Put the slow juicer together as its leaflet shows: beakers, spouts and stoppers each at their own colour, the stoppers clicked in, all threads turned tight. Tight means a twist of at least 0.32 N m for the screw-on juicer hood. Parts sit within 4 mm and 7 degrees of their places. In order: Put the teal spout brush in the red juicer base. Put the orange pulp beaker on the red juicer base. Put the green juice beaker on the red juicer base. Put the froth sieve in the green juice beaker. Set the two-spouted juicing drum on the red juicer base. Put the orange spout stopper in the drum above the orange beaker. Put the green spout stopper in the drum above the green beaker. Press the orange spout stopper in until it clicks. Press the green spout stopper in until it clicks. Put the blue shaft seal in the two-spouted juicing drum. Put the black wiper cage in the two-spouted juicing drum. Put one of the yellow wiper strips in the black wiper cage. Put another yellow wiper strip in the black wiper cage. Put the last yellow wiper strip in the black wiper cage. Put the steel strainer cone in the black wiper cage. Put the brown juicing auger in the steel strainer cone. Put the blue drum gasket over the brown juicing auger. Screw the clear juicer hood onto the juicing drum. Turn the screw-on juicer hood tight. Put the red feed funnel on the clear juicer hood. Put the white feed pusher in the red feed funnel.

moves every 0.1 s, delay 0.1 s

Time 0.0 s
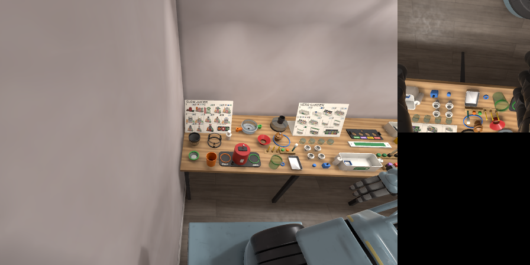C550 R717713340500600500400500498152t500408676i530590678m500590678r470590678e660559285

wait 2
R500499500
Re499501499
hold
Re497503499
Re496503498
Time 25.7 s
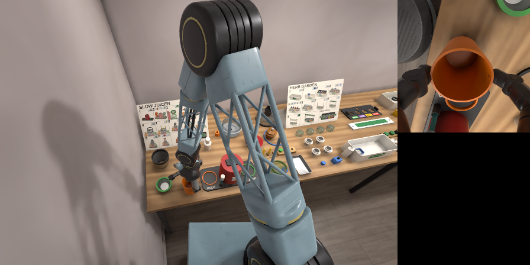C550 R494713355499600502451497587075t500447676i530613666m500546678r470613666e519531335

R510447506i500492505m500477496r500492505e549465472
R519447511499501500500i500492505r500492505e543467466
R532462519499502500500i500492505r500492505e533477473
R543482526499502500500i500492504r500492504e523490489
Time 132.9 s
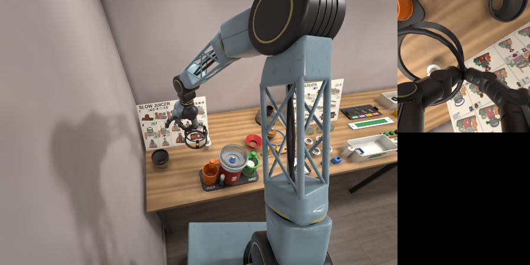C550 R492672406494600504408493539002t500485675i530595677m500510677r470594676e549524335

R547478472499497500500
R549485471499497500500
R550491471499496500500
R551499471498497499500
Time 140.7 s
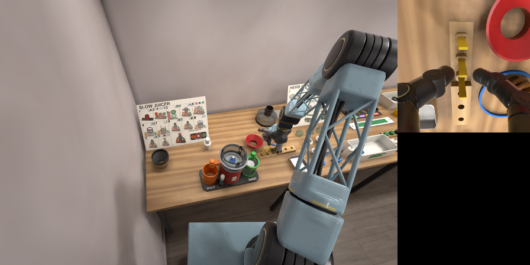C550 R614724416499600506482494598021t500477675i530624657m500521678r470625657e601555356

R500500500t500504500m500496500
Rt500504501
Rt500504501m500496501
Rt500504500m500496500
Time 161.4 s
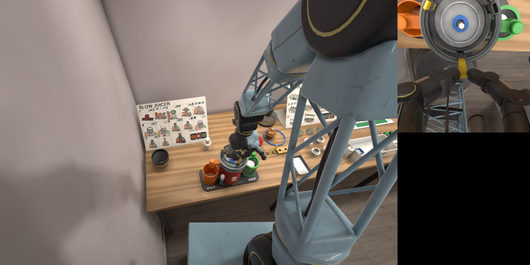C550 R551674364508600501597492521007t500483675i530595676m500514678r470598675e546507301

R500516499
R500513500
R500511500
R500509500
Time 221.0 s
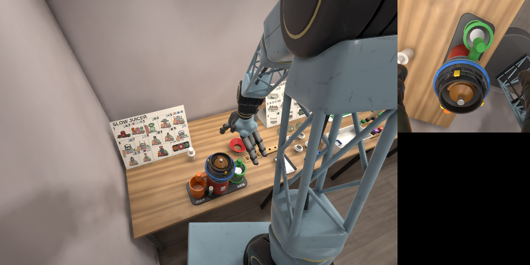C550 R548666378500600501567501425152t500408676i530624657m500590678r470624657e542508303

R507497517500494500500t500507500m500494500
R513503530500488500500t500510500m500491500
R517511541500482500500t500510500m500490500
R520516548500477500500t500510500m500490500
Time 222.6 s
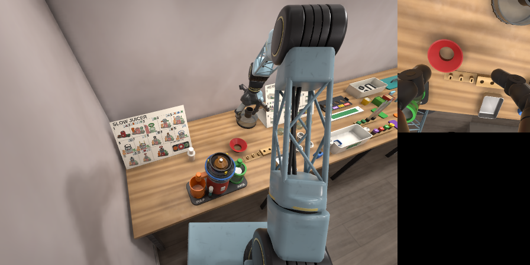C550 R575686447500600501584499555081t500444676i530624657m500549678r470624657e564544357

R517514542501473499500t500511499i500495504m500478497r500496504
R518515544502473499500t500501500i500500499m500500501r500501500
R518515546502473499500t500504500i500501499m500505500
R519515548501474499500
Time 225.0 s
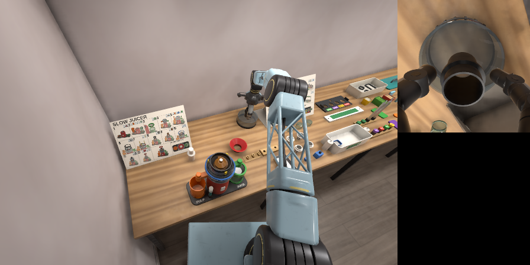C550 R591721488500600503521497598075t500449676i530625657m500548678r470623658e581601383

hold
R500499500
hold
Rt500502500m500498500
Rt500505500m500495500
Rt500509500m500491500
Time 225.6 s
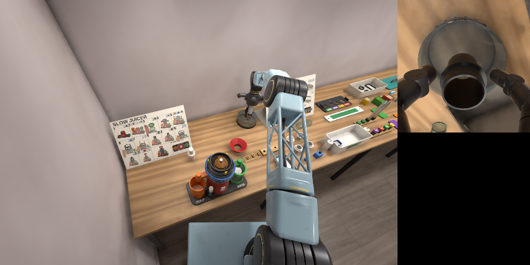C550 R591722488501600503521497598074t500450676i530625657m500547678r470623658e581600383

R500500500500501500500t500511500m500489500
Rt500512500m500488500
Rt500512500m500488500
Rt500512500m500489500
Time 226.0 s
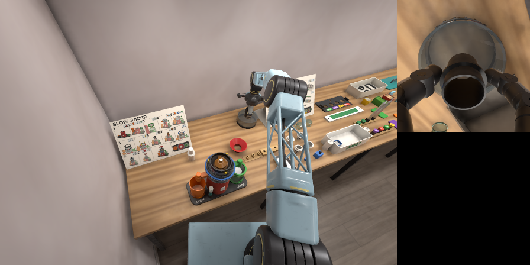C550 R591722488501600503522497598050t500461676i530625657m500535678r470623658e581601383

Rt500506499i500499501m500491498r500501499
Rt500517495i500494505m500473490r500498502
Rt500528489i500493506m500456479r500494505
Rt500531488i500492506m500453477r500491507
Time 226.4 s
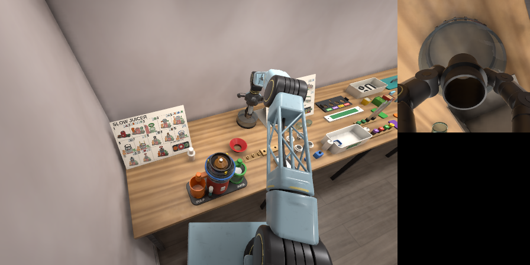C550 R591722488501600503522497598043t500465676i530622659m500532678r470622660e581600383

Rt500533487i500492506m500451476r500491507
Rt500532488i500492506r500494505
Ri500492505r500497502
Ri500492505
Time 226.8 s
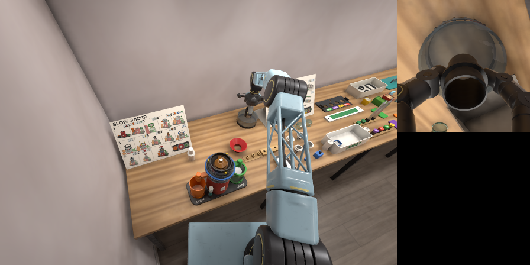C550 R591722488501600503522497598042t500466675i530612667m500532678r470610669e581600383

Ri500492505r500498501
Ri500492505r500497502
Ri500492505r500497502
R500498500i500492504r500497502
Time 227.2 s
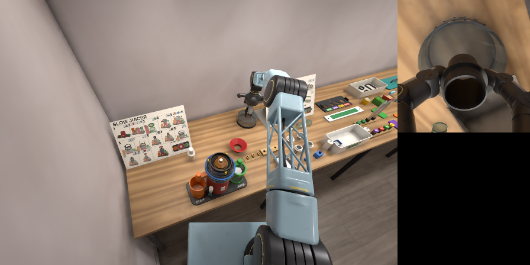C550 R591722488501600503522497598042t500466675i530603673m500532678r470607671e581601383

R500489499500499500500
R499478499
R498464496500499500500i500498501
R495454491500498500500
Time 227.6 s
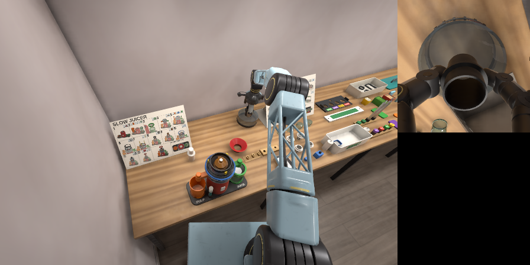C550 R591716488501600504521496598042t500466675i530596676m500532678r470605672e581594381

R491449481500489500500
R487449473499479499500
R485454468498473499500
R484461466498471499500e507453474
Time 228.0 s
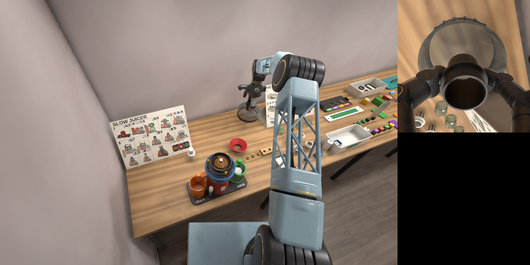C550 R587695479501600504499496600042t500466675i530595676m500532678r470605672e581570372

R484467465498471499500
R484472465498472500500
R483475465497472500500
R483478466498472500500
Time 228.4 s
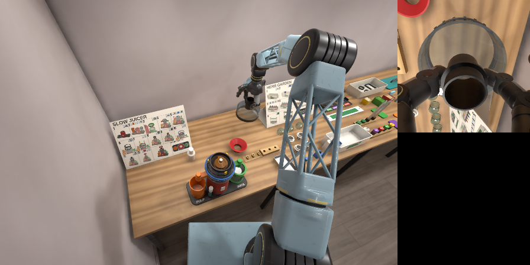C550 R579681464501600503457497590042t500466675i530595676m500532678r470605672e583552360

R484480467498471500500
R484481467498471500500
R485482468498472499500
R485482468498472500500
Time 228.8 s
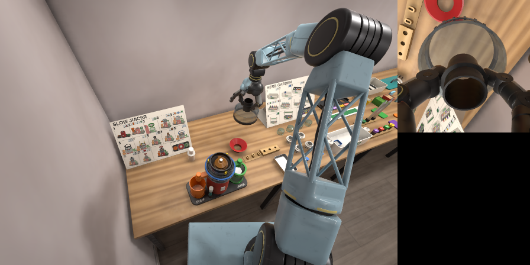C550 R572673449500600502423499564042t500466675i530595676m500532678r470605672e585540349

R485483468498471500500
R485484469498472500500
R484484469498472500500
R484485469498472500500
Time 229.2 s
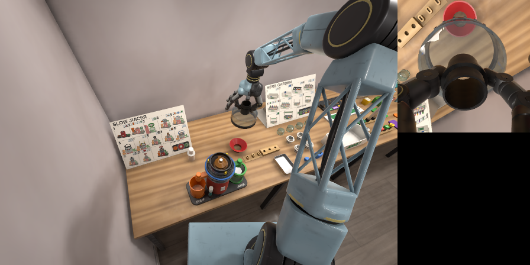C550 R566665436501600501403500526042t500466675i530595676m500532678r470605672e587531339

R485486468498471500500e508486478
R485486468498471501500e508486478
R485487468498472501500e505486478
R484487467499472501500e503486478
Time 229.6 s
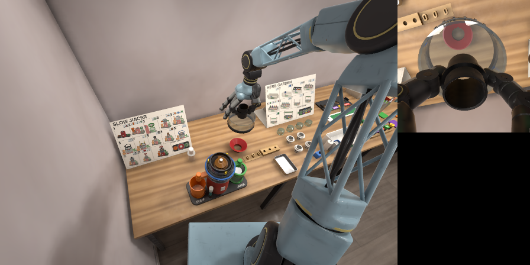C550 R559659422500600500401500483042t500466675i530595676m500532678r470605672e588525329

R483488467499472500500e502487477
R483488466498472500500
R482489465498472501500
R482489464498472501500
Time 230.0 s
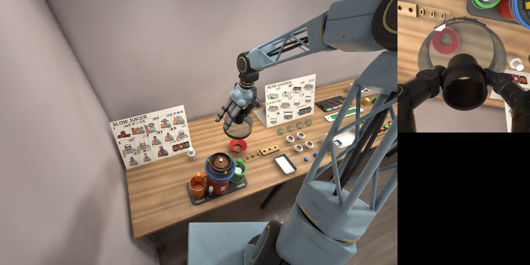C550 R552654407501600499418500443042t500466675i530595676m500532678r470605672e589519318

R482489463498472501500
R481490462499472501500
R480490460499472502500
R479489457498472502500
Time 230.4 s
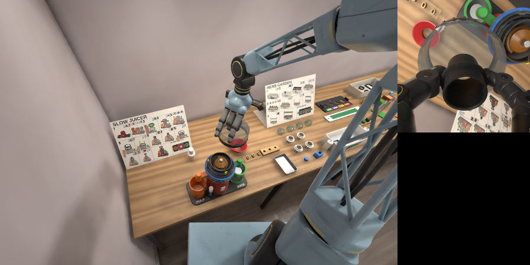C550 R544650390500600498449499414042t500466675i530595676m500532678r470605672e587512306

R477489455498472501500
R476491454498474501500
R479500458499479501500
R483510465499484501500
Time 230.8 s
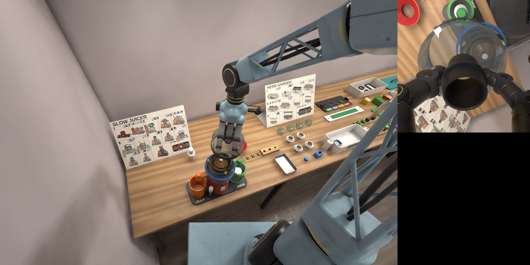C550 R534646371500600497487497401042t500466675i530595676m500532678r470605672e581507292

R490514479498491501500
R495513492
R499508499
hold
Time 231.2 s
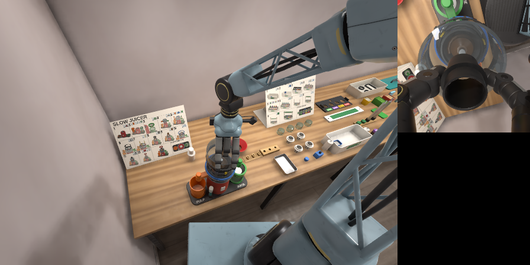C550 R531652363500600496498496400042t500466675i530595676m500532678r470605672e581507294

hold
hold
hold
hold
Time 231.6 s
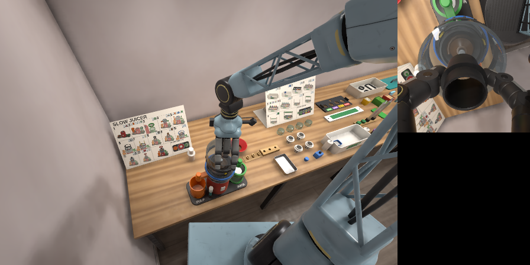C550 R531652363500600496498496400042t500466675i530595676m500532678r470605672e581507294

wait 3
R500502500
R500505501
R500506501
R500508500
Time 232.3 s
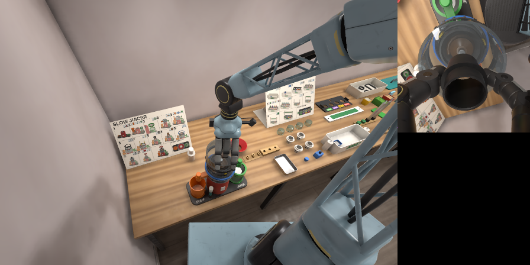C550 R531654363500600496498496400042t500466675i530595676m500532678r470605672e582508296

R499513500
R500519501500500501500
R500522501
R500521500
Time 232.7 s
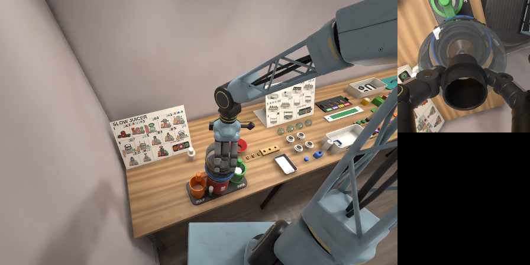C550 R531661363499600495498495400042t500466675i530595676m500532678r470605672e585511304

R500515499
R500510499
hold
hold
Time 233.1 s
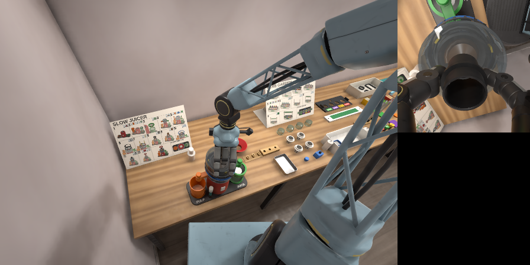C550 R531667363499600495498495400042t500467675i530595676m500532678r470605672e585513308

hold
hold
R500501500500512500500
R501501500500525500500
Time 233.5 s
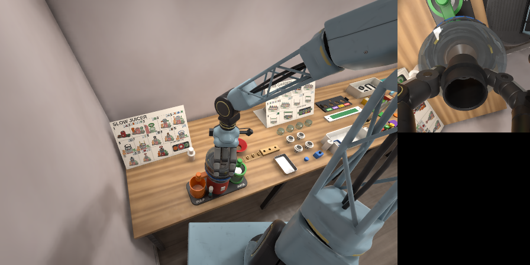C550 R530667363499600495496495400042t500467675i530595676m500532678r470605672e584513308

R501500500501535500500
R501500500500541500500
R500500500500545500500
R500500500500545500500
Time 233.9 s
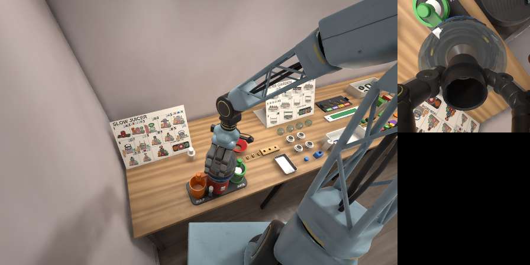C550 R531667363497600496444495417042t500467675i530595676m500532678r470605672e577510304

R500500500501545500500
R501500501500545500500
R501500501500545500500
R500500501500545500500
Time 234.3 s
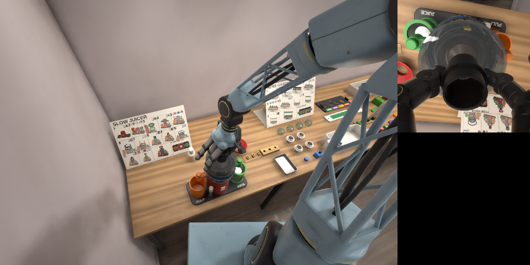C550 R531667363495600499404495471042t500467675i530595676m500532678r470605672e569507300

R500500500501545500500
R501500501500544500500
R501500501500542500500
R501500501500541500500
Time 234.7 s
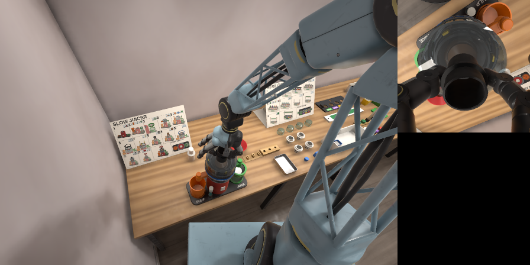C550 R531667363495600502407495537042t500467675i530595676m500532678r470605672e563506297

R500500500500540500500
R500500500500540500500
R501500500500539500500
R501500500500539500500
